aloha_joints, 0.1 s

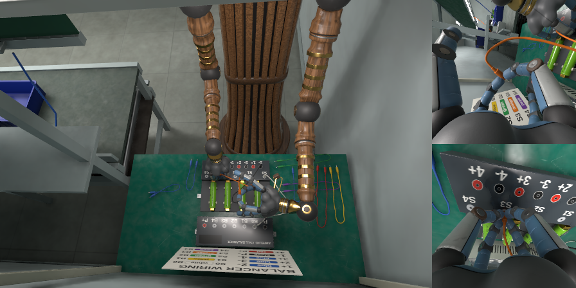R joints -4 -8 -1 102 1 -83 -51, 524 -199 60, 19 3 -98, 56 82 13, 5, tips 0 -13 178, 14 1 178, 0 12 178, -10 0 178. L joints -10 31 8 58 73 -101 -37, 686 -92 326, -26 -94 -21, -78 33 -53, 4, tips 0 11 162, 115 0 177, 0 -12 162, -115 0 177. Torso joints 623. Base. Camera 934 -63 1466, -39 -11 -92, -4 99 -10
[-0.177, 0.547, 0.146, 1.004, 1.269, -1.770, -0.646, 0.02, 0.000, 0.011, 0.162, 0.115, 0.000, 0.177, 0.000, -0.012, 0.162, -0.115, 0.000, 0.177, -0.066, -0.146, -0.014, 1.784, 0.017, -1.445, -0.882, 0.03, 0.000, -0.013, 0.178, 0.014, 0.001, 0.178, 0.000, 0.012, 0.178, -0.010, 0.000, 0.178, 0.623, 0.000, 0.000, 0.000]

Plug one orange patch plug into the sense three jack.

[-0.177, 0.549, 0.146, 1.002, 1.269, -1.770, -0.645, 0.00, 0.000, 0.000, 0.152, 0.115, 0.000, 0.177, 0.000, 0.005, 0.149, -0.115, 0.000, 0.177, -0.066, -0.145, -0.014, 1.768, 0.017, -1.431, -0.882, 0.00, 0.000, 0.008, 0.164, -0.017, 0.000, 0.156, 0.000, -0.018, 0.156, 0.020, 0.000, 0.155, 0.622, 0.000, 0.000, 0.000]
